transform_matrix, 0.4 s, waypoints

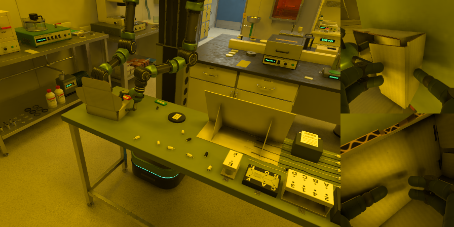R 508 -115 861, 10 42 -90, 18 89 43, 31, tips 0 -23 127, 12 25 131, -12 24 131. L 471 -11 919, 25 -69 -68, 4 71 -70, 47, tips 0 36 140, 12 -28 130, -12 -28 130. Base. Camera 1392 811 1608, -75 -41 -52, -50 87 4
right matrix: -0.980 0.177 0.095 0.508 0.200 0.886 0.418 -0.115 -0.011 0.429 -0.903 0.861; gripper: 0.031; thumb: 0.000 -0.023 0.127; index: 0.012 0.025 0.131; middle: -0.012 0.024 0.131
left matrix: -0.967 0.037 0.252 0.471 -0.152 0.712 -0.686 -0.011 -0.205 -0.701 -0.683 0.919; gripper: 0.047; thumb: 0.000 0.036 0.140; index: 0.012 -0.028 0.130; middle: -0.012 -0.028 0.130
base: 0.000 0.000 0.000

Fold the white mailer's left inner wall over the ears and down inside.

right matrix: -0.980 0.177 0.090 0.504 0.199 0.877 0.438 -0.114 -0.001 0.447 -0.895 0.846; gripper: 0.056; thumb: 0.000 -0.048 0.136; middle: -0.012 0.025 0.131
left matrix: -0.967 0.041 0.252 0.472 -0.149 0.710 -0.688 -0.012 -0.208 -0.703 -0.680 0.916; gripper: 0.045; thumb: 0.000 0.035 0.138; index: 0.012 -0.028 0.129; middle: -0.012 -0.026 0.130
